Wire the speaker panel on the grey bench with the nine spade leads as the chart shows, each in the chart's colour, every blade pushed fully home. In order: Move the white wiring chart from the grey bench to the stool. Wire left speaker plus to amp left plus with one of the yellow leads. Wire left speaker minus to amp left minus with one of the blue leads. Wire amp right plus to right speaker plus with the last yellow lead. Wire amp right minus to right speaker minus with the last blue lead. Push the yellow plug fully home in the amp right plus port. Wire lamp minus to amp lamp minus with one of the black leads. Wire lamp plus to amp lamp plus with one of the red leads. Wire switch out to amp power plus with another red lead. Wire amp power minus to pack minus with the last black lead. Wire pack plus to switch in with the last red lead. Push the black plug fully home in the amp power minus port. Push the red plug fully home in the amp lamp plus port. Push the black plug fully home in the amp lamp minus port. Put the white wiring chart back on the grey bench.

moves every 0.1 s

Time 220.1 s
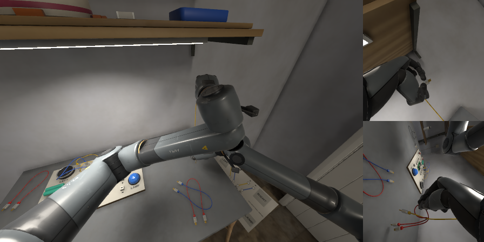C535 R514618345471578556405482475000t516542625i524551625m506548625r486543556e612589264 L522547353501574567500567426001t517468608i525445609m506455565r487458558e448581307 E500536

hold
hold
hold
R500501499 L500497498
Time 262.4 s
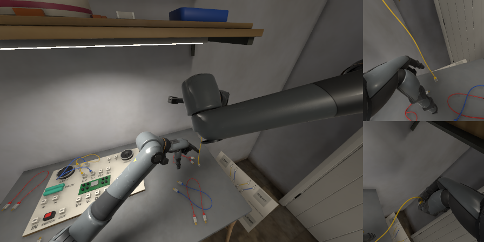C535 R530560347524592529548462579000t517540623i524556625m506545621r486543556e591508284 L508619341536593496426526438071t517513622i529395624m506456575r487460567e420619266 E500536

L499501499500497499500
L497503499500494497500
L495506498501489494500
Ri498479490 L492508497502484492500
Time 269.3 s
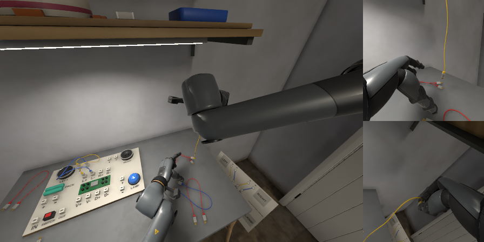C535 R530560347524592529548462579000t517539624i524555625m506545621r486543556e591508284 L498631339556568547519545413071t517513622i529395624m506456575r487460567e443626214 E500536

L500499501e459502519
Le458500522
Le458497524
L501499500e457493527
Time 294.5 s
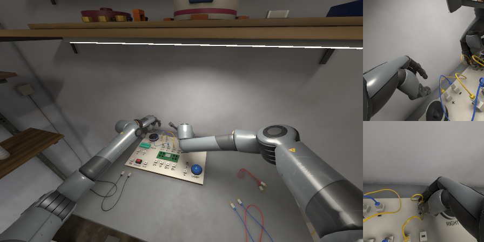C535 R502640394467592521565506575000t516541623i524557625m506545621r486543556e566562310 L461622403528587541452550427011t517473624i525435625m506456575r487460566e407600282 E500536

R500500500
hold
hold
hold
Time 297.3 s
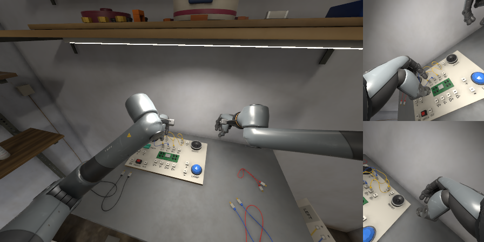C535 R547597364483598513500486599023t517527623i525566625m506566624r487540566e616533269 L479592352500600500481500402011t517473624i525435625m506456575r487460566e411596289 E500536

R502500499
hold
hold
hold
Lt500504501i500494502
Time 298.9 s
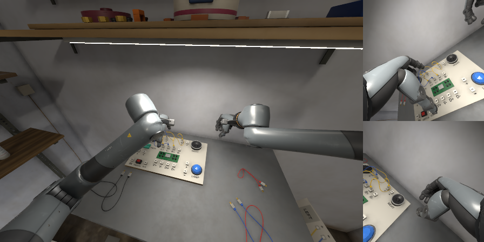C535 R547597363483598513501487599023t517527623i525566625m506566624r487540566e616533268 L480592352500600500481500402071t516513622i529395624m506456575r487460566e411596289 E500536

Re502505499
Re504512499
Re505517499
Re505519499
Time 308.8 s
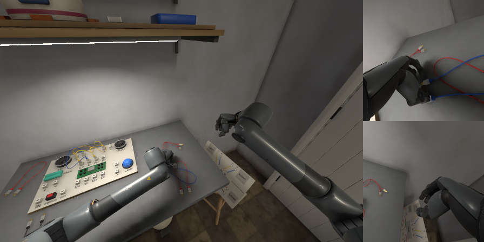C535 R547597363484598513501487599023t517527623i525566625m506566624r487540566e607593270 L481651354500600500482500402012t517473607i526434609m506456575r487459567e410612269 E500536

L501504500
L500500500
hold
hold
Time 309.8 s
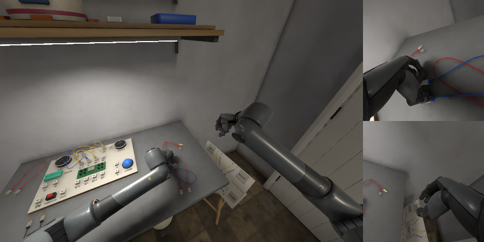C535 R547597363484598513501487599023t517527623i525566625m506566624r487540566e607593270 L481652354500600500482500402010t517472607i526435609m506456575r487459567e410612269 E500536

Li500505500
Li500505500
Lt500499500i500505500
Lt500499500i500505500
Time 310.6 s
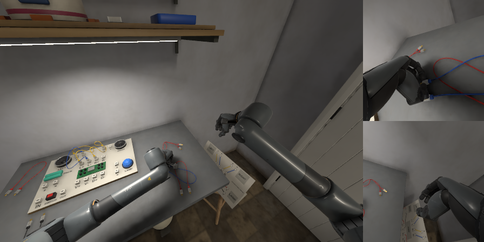C535 R547597363484598513501487599023t517527623i525566625m506566624r487540566e607593270 L481651354500600500482500402001t517468608i525445609m506456575r487459567e410612269 E500536

Lt501497498i500503497m500500497r500500497
L500501500t501495499i500504498m500500497
L500501500m500500497r500500497
Lm500500497r500500497
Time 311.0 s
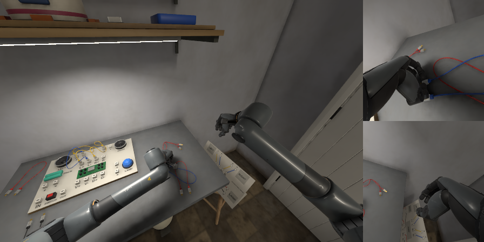C535 R547597363484598513501487599023t517527623i525566625m506566624r487540566e607593270 L481652354500600500482500402001t517467607i525444609m506456571r487459564e410613269 E500536

Lm500500497r500500497
L500502500m500500497r500500497
hold
Lm500500497r500499498
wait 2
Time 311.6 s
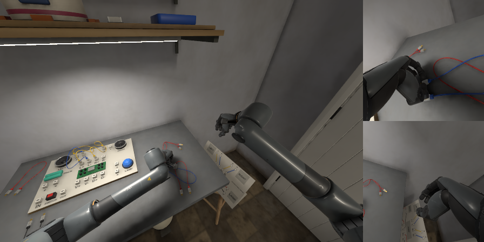C535 R547597363484598513501487599023t517527623i525566625m506566624r487540566e607593270 L481652354500600500482500402001t517467608i525444609m506456566r487459559e410613269 E500536

Rt500497500i500503500m500503500 L500500500
L500497500
L501492500
L504487499
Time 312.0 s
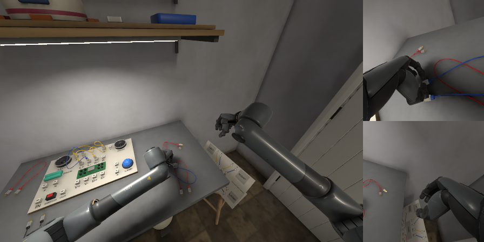C535 R547597363484598513501487599028t517524623i525569625m506569624r487540566e607593270 L481650354500600500482500402000t517467608i525445609m506456566r487458559e410612269 E500536

L509482497501501500500
L514479495502501500500
L520478492503501499500
L525478490503501499500
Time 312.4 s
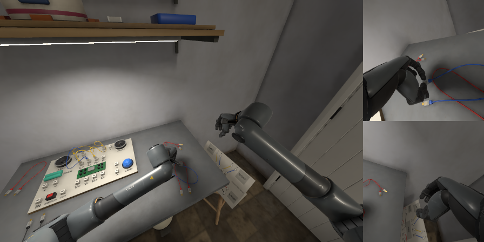C535 R547597363484598513501487599028t517524623i526569625m506569624r487540566e607593270 L488641351501600503480504402000t517467608i525445609m506456566r487458559e412612271 E500536

L528477489504501499500
L529476489504502499500
L529476490504502499500
L529477489504501498500e515499511
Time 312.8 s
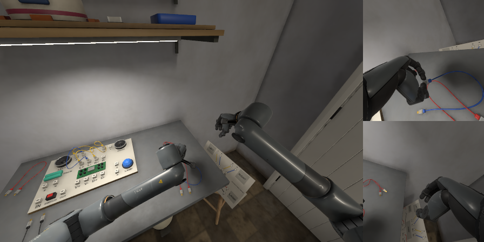C535 R547597363484598513501487599028t517524623i526569625m506569624r487540566e607593270 L501630347503599510478510403000t517467608i525445609m506456566r487458559e418613274 E500536

L529477489504501498500
L528476489504502499500
L525474491504502499500
L520472493505502498500
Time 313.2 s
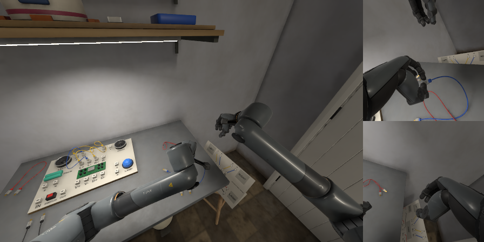C535 R547597363484598513501487599028t517524623i526569625m506569624r487540566e606593270 L512620343505599516476517404000t517467608i525445609m506456566r487458559e425613279 E500536

L514469496507503497500
L508466497508503497500
L503464499509503497500
L500462501509503497500e497492510
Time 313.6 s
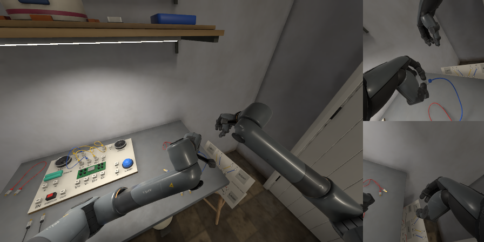C535 R547597363484598513501487599028t517524623i526569625m506569624r487540566e607593270 L515605342511596528473530408000t517467608i525445609m506456566r487458559e428611282 E500536

L500462502509503497500e496490511
L500462501509503497500
L499462501509504497500
L499463502509504497500
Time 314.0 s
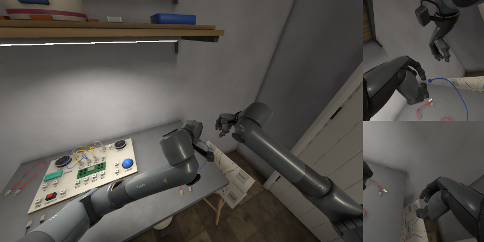C535 R547597363484598513501487599028t517524623i526569625m506569624r487540566e607593270 L515588343517590539470543415000t517467608i525445609m506456566r487458559e427607286 E500536

L497464506509503497500
R499501500 L493465511508502498500
R497505500501500502500 L489469518507502498500
R494510500503499504500 L486471523506502498500
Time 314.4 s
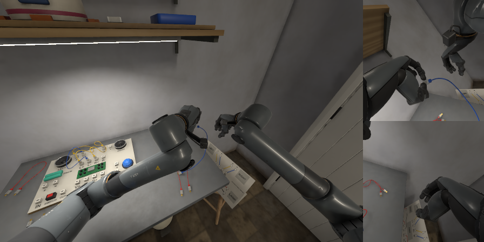C535 R546598363482597514501486599028t517524623i526569625m506569624r487540566e606594269 L512574350521585548469553421000t517467608i525445609m506456566r487458559e426603290 E500536

R489518500505499508500 L483472527506502498500
R485526500507498511500 L481473530505502498500e488486507
R481534500510498514500 L481474530505501498500
R478539500511498517500 L481473531505501498500
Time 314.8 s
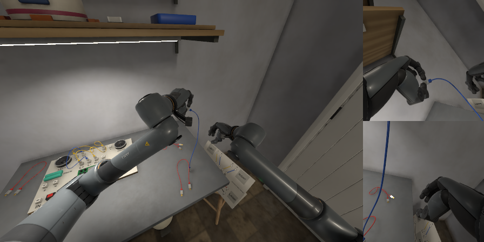C535 R538610364465590524501475597029t517524623i526569625m506569624r487540566e604603260 L505562363525580554468559426000t517467608i525445609m506456566r487458559e421598293 E500536

R476540499511497518500 L481473531505502499500
R476540499511497517500 L481474530505502499500
R479537500511498515500 L483477526505501498500
R482532500509498513500 L485480523504501498500
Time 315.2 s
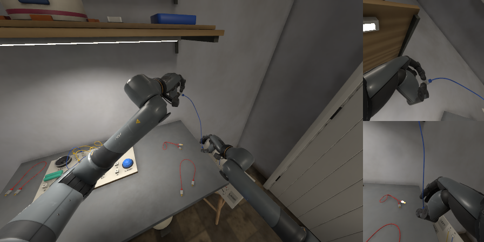C535 R528626364444575535505461592029t517524623i526569625m506569624r487540566e593616247 L498551375528576558468565431000t517467608i525445609m506456566r487458559e419592296 E500536

R487523500506499510500 L489485517503501499500
R492514500504499506500 L494491510
R496506500502500503500 L497496504
R499502500501500501500 L499498501
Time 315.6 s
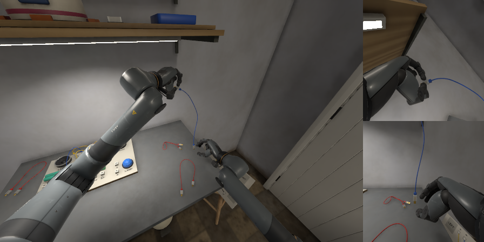C535 R525631365438568538507456590029t517524623i526569625m506569624r487540566e588620243 L495547379529575559467566432000t517467608i525445609m506456566r487458559e418589297 E500536

hold
hold
hold
hold
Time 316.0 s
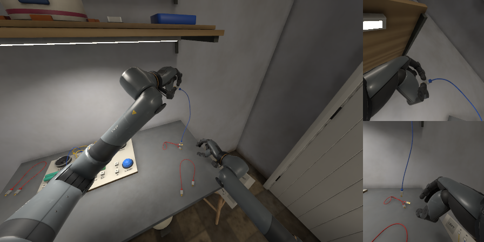C535 R525631365438568539507456590029t517524623i526569625m506569624r487540566e588620243 L495547380529575560467566432000t517467608i525445609m506456566r487458559e418589297 E500536

hold
hold
hold
hold
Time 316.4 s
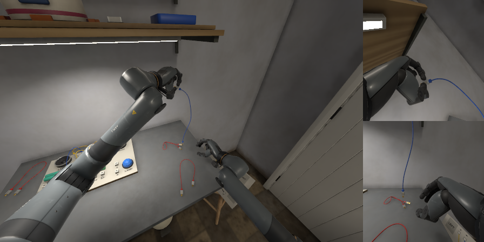C535 R525631365438568539507456590029t517524623i526569625m506569624r487540566e588620243 L495547379529575560467566432000t517467608i525445609m506456566r487458559e418589297 E500536

hold
hold
hold
hold
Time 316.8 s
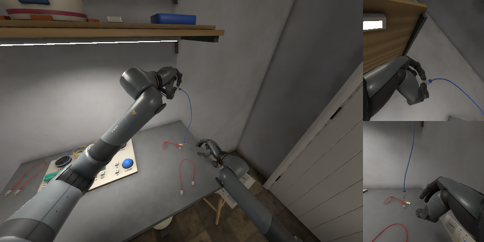C535 R525631365438568538507456590029t517524623i526569625m506569624r487540566e588620243 L495547379529575560467566432000t517467608i525445609m506456566r487458559e418589297 E500536

hold
hold
hold
hold
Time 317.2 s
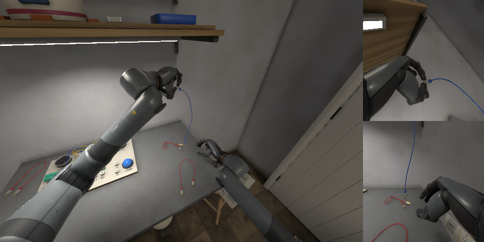C535 R525631365438568538507456590029t517524623i526569625m506569624r487540566e588620243 L495547379529575560467566432000t517467608i525445609m506456566r487458559e418589297 E500536

hold
hold
hold
Lt500497499i500505497r500499499
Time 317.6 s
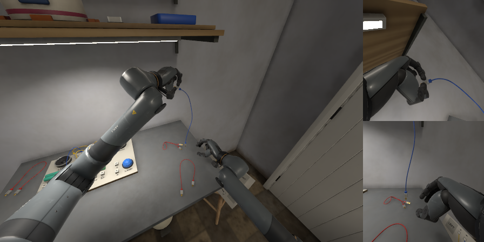C535 R525631365438568538507456590029t517524623i526569625m506569624r487540566e588620243 L495547379529575560467566432000t517467608i525445609m506456566r487458559e418589297 E500536

hold
hold
hold
hold
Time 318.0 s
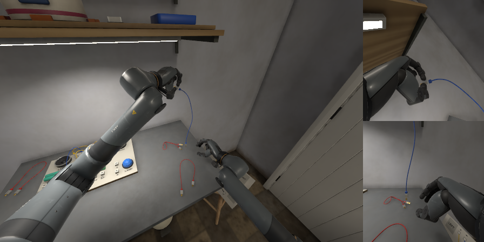C535 R525631365438568538507456590029t517524623i526569625m506569624r487540566e588620243 L495547379529575560467566432000t517468609i525446608m506456566r486457558e418589297 E500536

hold
hold
hold
hold
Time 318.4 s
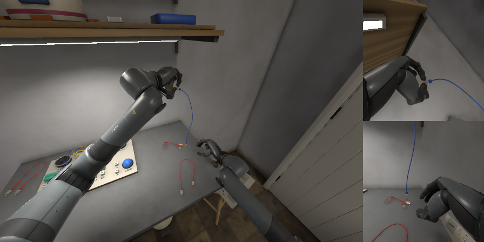C535 R525631365438568538507456590029t517524623i526569625m506569624r487540566e588620243 L495547379529575560467566432000t517468609i525446608m506456566r486457558e418589297 E500536

hold
hold
Lt501495497i500503498
hold
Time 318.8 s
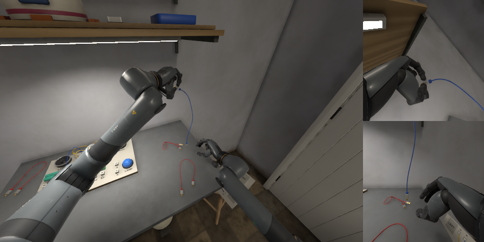C535 R525631365438568538507456590029t517524623i526569625m506569624r487540566e588620243 L495547379529575560467566432000t517468608i525446608m506456566r486457558e418589297 E500536

hold
hold
hold
hold
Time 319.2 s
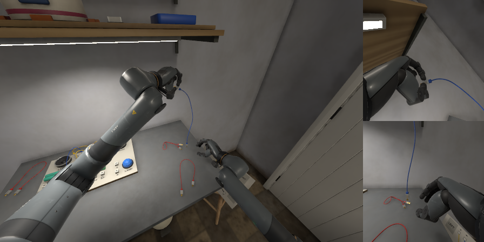C535 R525631365438568538507456590029t517524623i526569625m506569624r487540566e588620243 L495547379529575560467566432000t517467608i525445609m506456566r486457558e418589297 E500536

hold
hold
hold
hold
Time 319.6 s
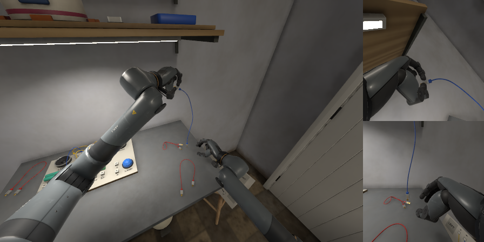C535 R525631365438568538507456590029t517524623i526569625m506569624r487540566e588620243 L495547379529575560467566432000t517467608i525445609m506456566r486457558e418589297 E500536

hold
hold
R499500501498502499500
R498499503495503498500
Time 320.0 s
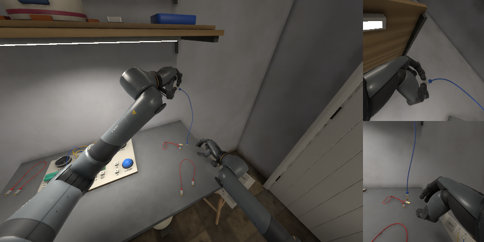C535 R525631365439570538508458590029t517524623i526569625m506569624r487540566e587621243 L495547379529575560467566432000t517467608i525445609m506456566r486457558e418589297 E500536

R496497506491506497500
R495496508488508495500
R494496510485511493500
R493496512482512492500
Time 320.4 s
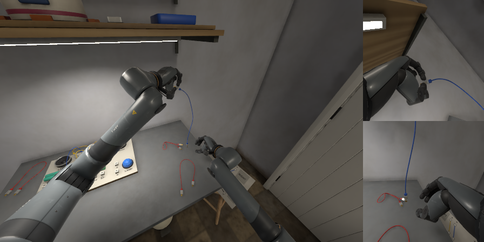C535 R523630368449581531518475595029t517524623i526569625m506569624r487540566e580623250 L495547379528575560467566432000t517467608i525445609m506456566r486457558e418589297 E500536

R493495512481513492500
R493495512482513492500
R491497510484511492500
R488498507487508494500
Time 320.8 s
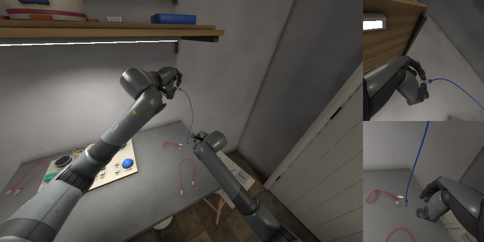C535 R520629373463591516534497594029t517524623i526569625m506569624r487540566e570620266 L495547379528575560467566432000t517467608i525445609m506456566r486457558e418589297 E500536

R485498503492505496500
R482498500495503497500
R483500498e492497509
R484500498
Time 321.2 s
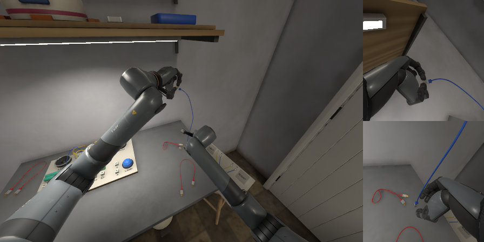C535 R513629373466593512537502593029t517524623i526569625m506569624r487540566e564618273 L495547379529575560467566432000t517467608i525445609m506456566r486457558e418589297 E500536

R489501498
R492500499
hold
hold
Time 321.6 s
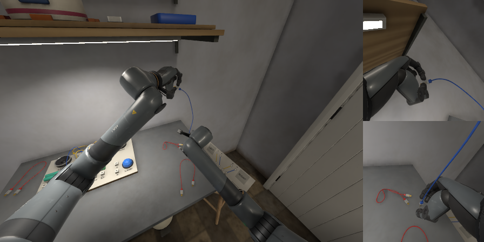C535 R510629372466593512537502593029t517524623i526569625m506569624r487540566e563618273 L495547379529575560467566432000t517467608i525445609m506456566r486457558e418589298 E500536

hold
Rt500505500i499495500m500495500
hold
Rt500505500i499494500m500495500
Rt500504500i499494500m500495500
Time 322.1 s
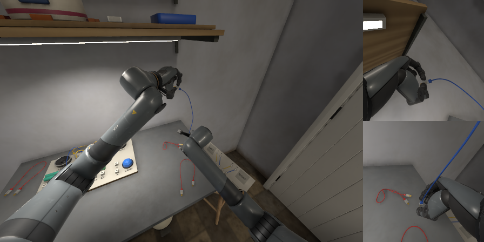C535 R510629372466593512537502593018t517529623i525563625m506564625r487540566e563618273 L495547379529575560467566432000t517467608i525445609m506456566r486457558e418589297 E500536

Rt500503500i499494500m500495500
Rt500503500i499494500m500495500
Rt500504500i499494500m500495500
Rt500504500i499494500m500495500
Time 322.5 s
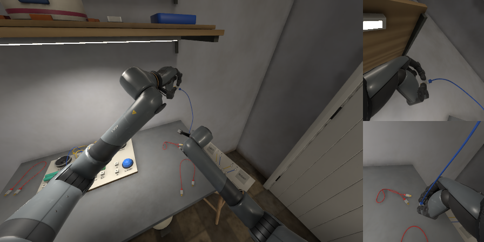C535 R510629372466593512537502593007t517533623i524556625m506557625r487540566e563618273 L495547379529575560467566432000t517467608i525445609m506456566r486457558e418589297 E500536

Rt500504500i500495499m500495500
Rt500499500i500498499m500495500
Rt501510497i499493498m500497498r500500499
Rt502520492i499489495m500493495r500500497
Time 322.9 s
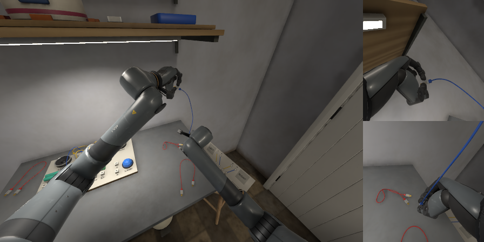C535 R510629372466593512537502593003t517534623i524554625m506552624r487540566e563618273 L495547379529575560467566432000t517467608i525445609m506456566r486457558e418589297 E500536

Rt503528488i499485493m500490493
Rt504525489i499484492m500492495r500500497
Rt504520492i499483493m500496498r500500497
Rt504518493m500499500
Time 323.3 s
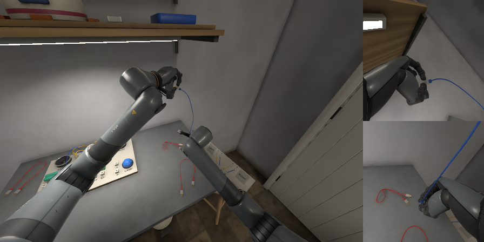C535 R510629372466593512537502593000t516539622i524555625m506547620r487541562e563618273 L495547379529575560467566432000t517467608i525445609m506456566r486457558e418589297 E500536

Rt504519493i498482493r500500497
Ri498481492m500498500
R501498500i498480492r500501497 L500502500500500499500
R503494500501500499500 L498507499499500499500
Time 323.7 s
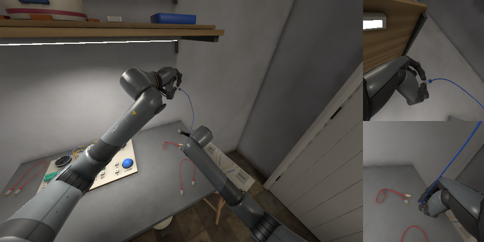C535 R510628372466593512537502593000t516539622i524555626m506547621r487541558e563618273 L495548379529575559468566432000t517467608i525445609m506456566r486457558e418589297 E500536

R507487500501500497500 L496514498497500498500
R511479500502500496500t505520492r500501498 L493522498494501496500
R515473500503500494500 L491529497492501494500
R518468500503500493500 L488535497491501493500
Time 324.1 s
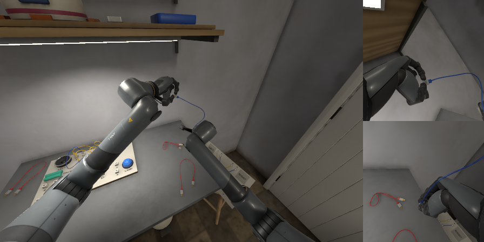C535 R515621373472595515537497593000t516539623i524555626m506547621r486542556e565616275 L492556378534578553471562427000t517467608i525445609m506456566r486457558e416595293 E500536

R519465500503500492500 L488538496491501493500
R519465500503500492500 L488539496491501493500
R519465501504500492500t505521491m500499500e511487513 L489540496490501493500
R518465501504500492500e511486513 L490540496490502493500
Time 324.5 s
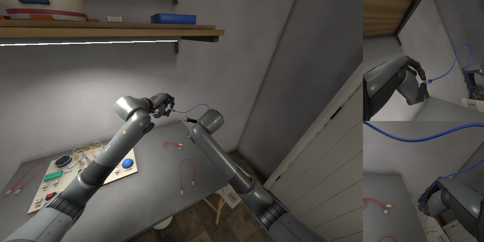C535 R525604373484597520536486592000t516539623i524555626m506547621r486542556e569612280 L487576376544580540476553419000t517467608i525445609m506456566r486457558e413603283 E500536

R515465500503500492500t505522491i498479491e508486514 L494539497490501493500
R510465500503500493500 L500540497490501494500
R504465501503500493500t506523490i498478490 L508539496490501494500
R498464501504500492500m500498499 L516540496490501493500
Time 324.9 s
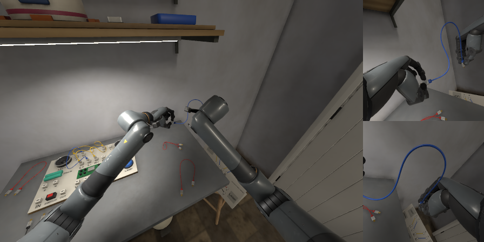C535 R528588373495597525534478591000t516539623i524555626m506547622r486542556e571605287 L489593374553581527480542412000t517467608i525445609m506456566r486457558e413609276 E500536

R494465500504500492500t506524489 L520540497491501493500
R492465500503499492500 L523540496491502493500
R491466501503499492500 L524540496490501493500
R491466501504500492500 L524539497490501493500
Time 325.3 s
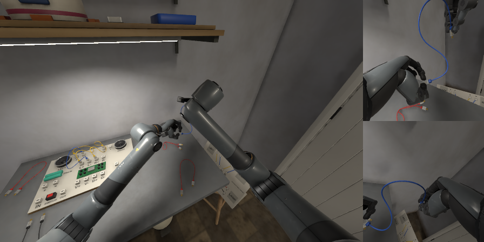C535 R525573374507595530530469590000t516539622i524555626m506547622r486542556e568597295 L499610372562578514482531407000t517467608i525445609m506456566r486457558e419615272 E500536

R492467500504500493500 L522538497491501493500
R493471500503500494500e496478514 L520533496492501494500
R494477500502500495500 L516525497494501495500
R497484500501500497500i498477489m500499500 L510517498496500497500
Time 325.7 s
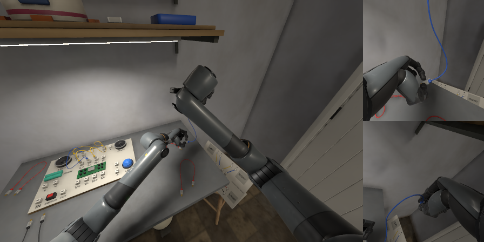C535 R523562374515593534527463589000t516539622i524555626m506547622r486542556e565588301 L507623371568573504482522404000t517467608i525445609m506456566r486457558e425618270 E500536

R498492500501500498500 L505510499498500498500
R499496500 L502504499
hold
hold
hold
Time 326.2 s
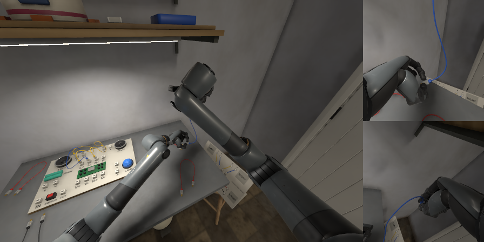C535 R522560374516593534527462589000t516539622i524554626m506547622r486542556e565586302 L508625370569572504483522404000t517467608i525445609m506456566r486457558e426619270 E500536

Lt501496499i500501501
Lt500503507i500491511m500500501r500500501
L500500500t498521515i502471517m500500504r500501503
Rt507524489i498476489 Lt500536515i504457513m500501507r500502506
